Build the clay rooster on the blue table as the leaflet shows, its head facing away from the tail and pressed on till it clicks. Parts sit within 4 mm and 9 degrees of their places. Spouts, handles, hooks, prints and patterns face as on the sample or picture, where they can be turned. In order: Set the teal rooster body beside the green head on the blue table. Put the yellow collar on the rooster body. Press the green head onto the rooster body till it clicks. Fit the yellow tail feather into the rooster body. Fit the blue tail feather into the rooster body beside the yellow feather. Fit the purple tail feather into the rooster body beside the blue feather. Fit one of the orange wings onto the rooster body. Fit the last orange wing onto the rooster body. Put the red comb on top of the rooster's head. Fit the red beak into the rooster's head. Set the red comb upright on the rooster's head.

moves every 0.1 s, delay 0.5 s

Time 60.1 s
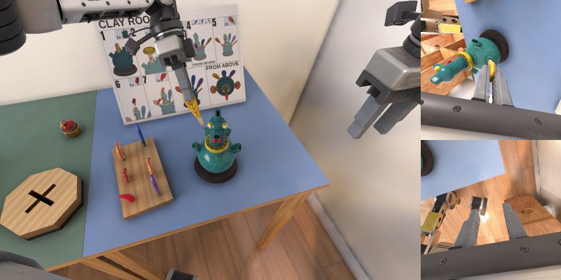C549 R564563304500600500598500520037e612495252 L489580345528581449508551586006e430523317 E513550

L504505498
L503505497
L504506496
L504508495
L504507496
L502504498
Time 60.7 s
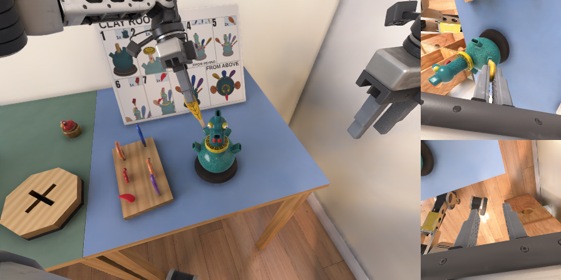C549 R564563304500600500598500520037e612495252 L490581344529581448508552585006e431524317 E513550

L501501499
hold
hold
L500500500
L500500500500500500516
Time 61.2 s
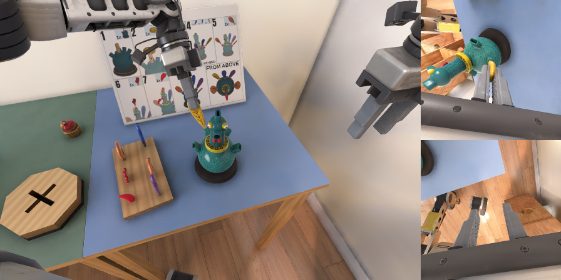C549 R564563304500600500598500520037e612495252 L492585342529581448508552585006e431525317 E513550

hold
hold
hold
L500499501
L498494504
L496489507500499500500
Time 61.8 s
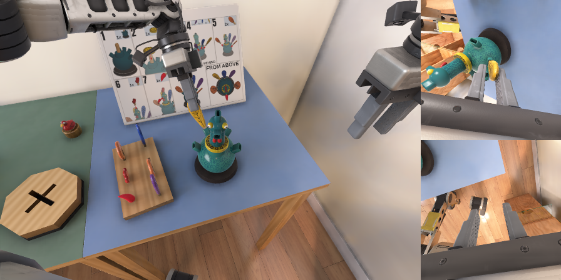C549 R564563304500600500598500520037e612495252 L492585342529581448508552585022e431525317 E513550

L493485509500498502500
L490486509499495504500
L488490506498491506500e497490499
L487495503497488509500
L487498501497486510500
L488499500497484511500
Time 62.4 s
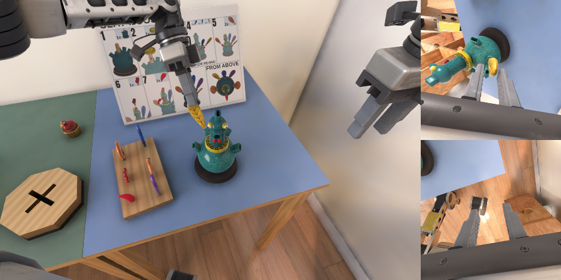C549 R564563304500600500598500520037e612495252 L491582344529581449507552585022e431525317 E513550

L488500500497484511500
L487500500497484511500
L487501499498484511500
L488502498498484511504
L488502498497484510500
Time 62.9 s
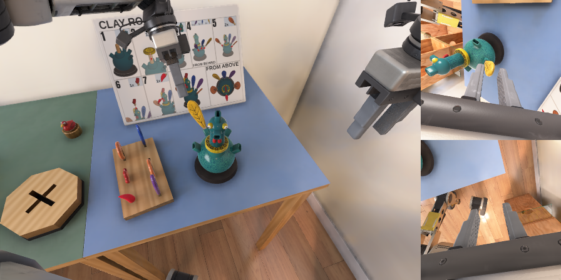C549 R564563304500600500598500520037e612495252 L484578346527583451479554581022e428520316 E513550

L488502499497484510500
L488502499498484510500
L488503498498483510500
L487503498498483510500e493491495
L488503498498483510500
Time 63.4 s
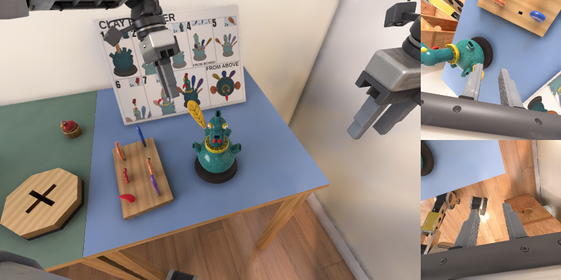C549 R564563304500600500598500520037e612495252 L478579346524586455446550567026e423517314 E513550

L489503498498483510500
L488504498498483509500e489502496
L488503498499483509500e488503496
L488504497498483509500e490500495
L489504498498483509500e490503495
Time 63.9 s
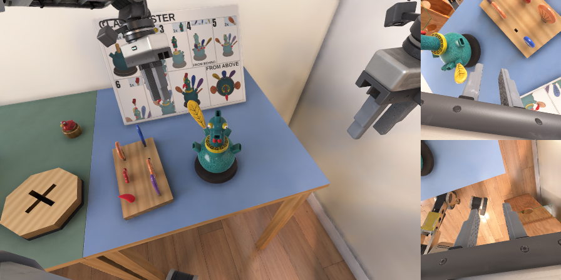C549 R564563304500600500598500520037e612495252 L471580345521589459420540544026e419513311 E513550

L489505498499483509500e490505496
L489505497499483509500
L489505497499483509500
L489505497499483508500e491504496
L489506497499482508500e489504494
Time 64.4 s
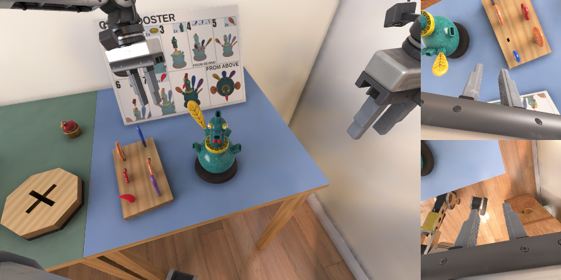C549 R564563304500600500598500520037e612495252 L465582344519591462405526515026e413514309 E513550

L489507496499482508500e491502495
L491507497499483508500e493500495
L491509496499486507500e493504496
L492511496500489505500e491510496
L495510496e493509497
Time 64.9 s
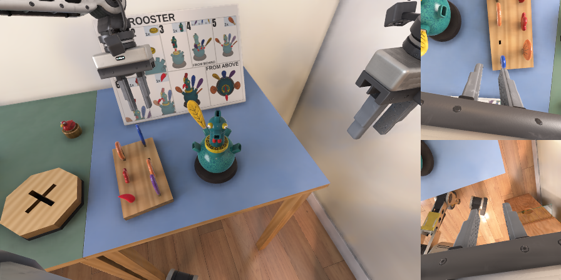C549 R564563304500600500598500520037e612495252 L459585342516593466402510483026e408515306 E513550

L499507497500498501500e498504499
hold
hold
L500500500
hold
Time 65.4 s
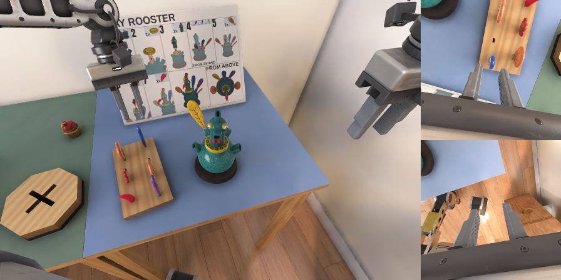C549 R564563304500600500598500520037e612495252 L455590340513594469408500461026e404518304 E513550

L500502500
L500507499499500499500
L501513497
L502518494499500499500
L503520493
L502515495
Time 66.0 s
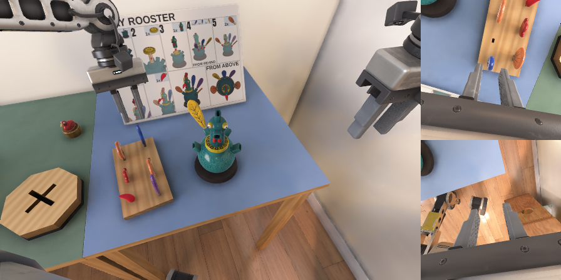C549 R564563304500600500598500520037e612495252 L455591340513594469408500460026e404518304 E513550

L502508498
L501503499
hold
hold
L500500500500500500474
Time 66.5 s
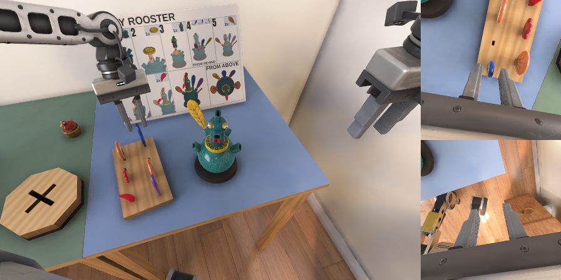C549 R564563304500600500598500520037e612495252 L456599337514593467408500460026e404521305 E513550

hold
hold
hold
hold
hold
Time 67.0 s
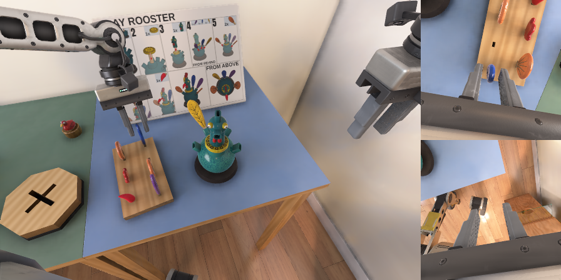C549 R564563304500600500598500520037e612495252 L456600337514593467408500460025e404522305 E513550

L500494500
L500487500
L502479500499498501500
L505474501498496501500
L510470502497491502500
L514468504495486503500
L517469504493483503500e512485505
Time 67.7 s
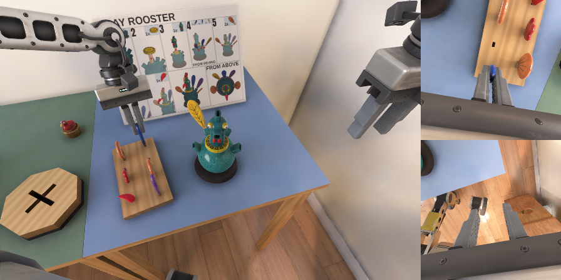C549 R564563304500600500598500520037e612495252 L456598337514593467408500460006e403521304 E513550

L519471505493482504500
L521472505493482504500
L523473505493482504500
L525476506492482505500
L527479507492483505500
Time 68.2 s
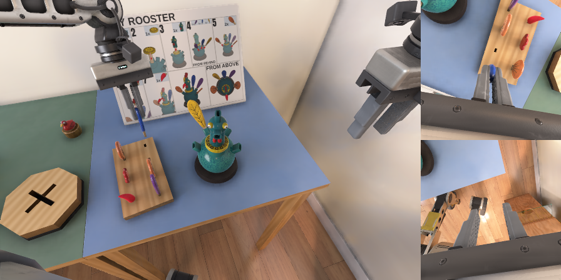C549 R564563304500600500598500520037e612495252 L460585338516592465414496449006e405516305 E513550

L530482507492483505500
L532486507492483505500
L533492507492483505500
L534498507492483505500
L534505507491483506500
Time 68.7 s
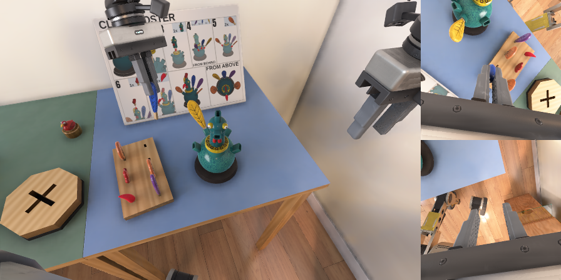C549 R564563304500600500598500520037e612495252 L471571341521589459436481425006e414510308 E513550

L533511506491483506500
L531516505491484506500
L528519504492485505500
L523521502494489504500
L517520500497494503500
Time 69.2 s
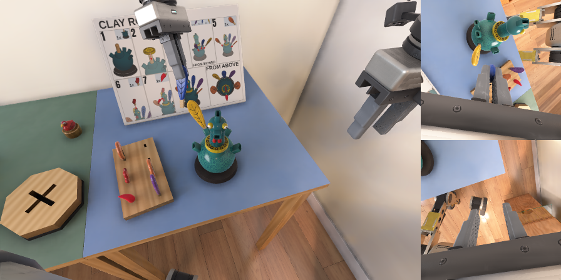C549 R564563304500600500598500520037e612495252 L488564344527585454465464414006e429509314 E513550

L509515498499497501500
L503509497
hold
hold
hold
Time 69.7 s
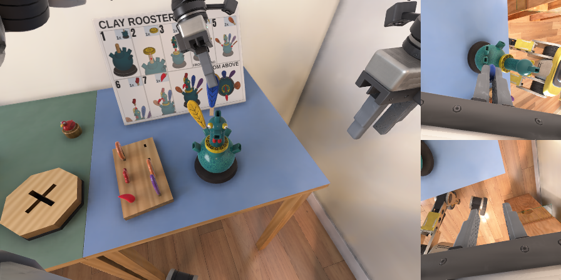C549 R564563304500600500598500520037e612495252 L504573347531580449493448415006e444516318 E513550

L500501499
L500502499499500499500
L500504498
L500506497500500499500
L500508495
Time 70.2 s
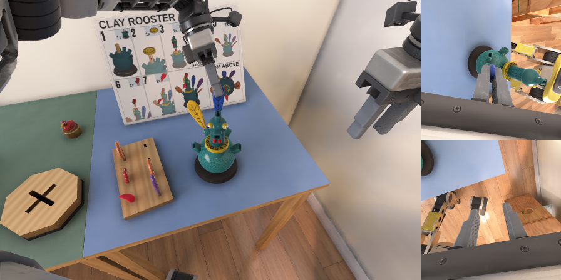C549 R564563304500600500598500520037e612495252 L506577346532580449496447415006e446518318 E513550

L499509494
L500508495
L500505497
hold
hold
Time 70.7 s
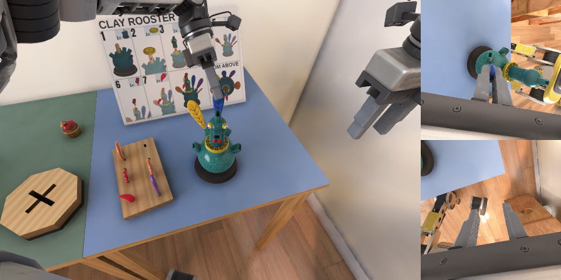C549 R564563304500600500598500520037e612495252 L506580344533579449495447415006e444519318 E513550

L500501500500500500516
hold
L500500500
hold
L500499500
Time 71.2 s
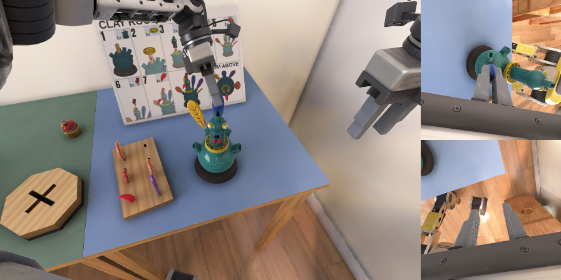C549 R564563304500600500598500520037e612495252 L506582343533579449495447415006e443520318 E513550

L498495503
L495489506
L491484507500501499500
L487482504501503498500
L482484496502507496500e483488496
L479488487504511494500e475485494
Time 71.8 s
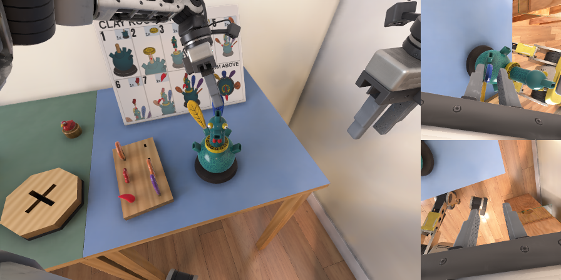C549 R564563304500600500598500520037e612495252 L506582343533579449495447415022e443520318 E513550

L478492482505514492500
L478495480505516491500
L479498479504516491500
L479501478504516491504
L480504478504516491500
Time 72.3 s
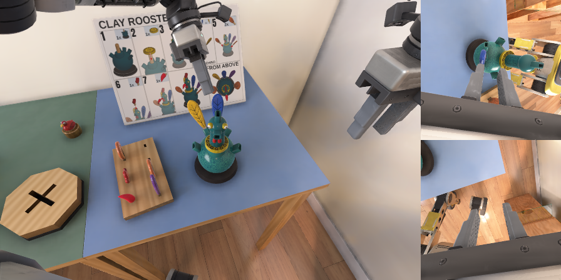C549 R564563304500600500598500520037e612495252 L498574343532579448484450415022e436514317 E513550

L481506478504516491500
L482508478504516491500
L482511478504516490500
L482513478504516490500
L483514479504516490500
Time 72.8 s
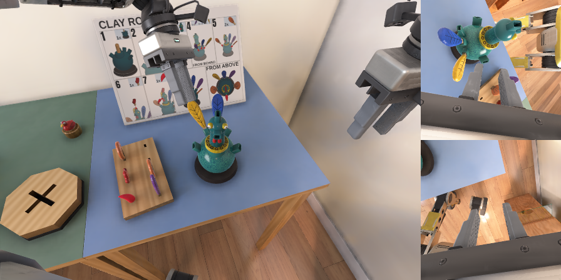C549 R564563304500600500598500520037e612495252 L487573331530578446452463420026e420513312 E513550

L485514480504515491500
L485516480504515491500
L486517480504515490500
L488518480503515490500
L490518481503512493500
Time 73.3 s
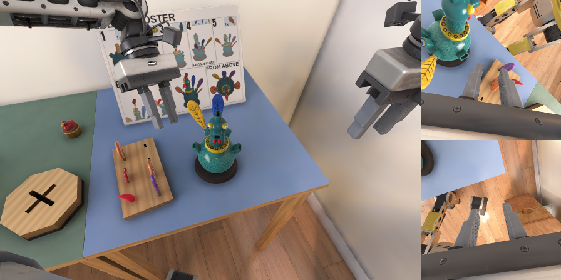C549 R564563304500600500598500520037e612495252 L477579320528577443425480436026e408517307 E513550

L492518482502508496500
L496513487501504498500
L499508493500501499500
hold
hold
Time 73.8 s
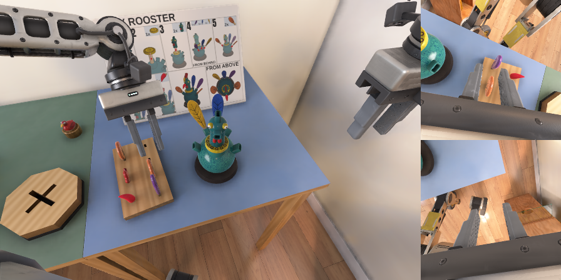C549 R564563304500600500598500520037e612495252 L471587310526577441410497456026e402522303 E513550

hold
L502505497
L504510493
L506515488e505502504
L506517487
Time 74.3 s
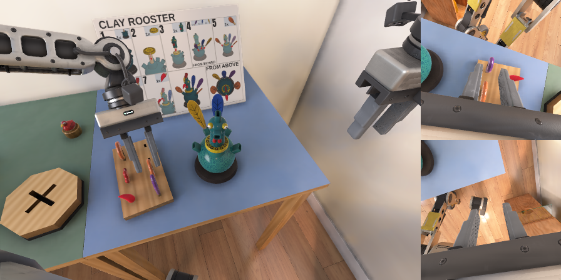C549 R564563304500600500598500520037e612495252 L469592305525577441408500461026e399525301 E513550

L504513490
L502507494
hold
hold
L500500500500500500474
hold
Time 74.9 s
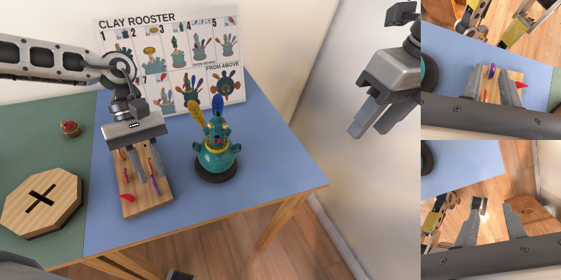C549 R564563304500600500598500520037e612495252 L472598301525577441408500461026e400526302 E513550

hold
hold
hold
hold
L500495500
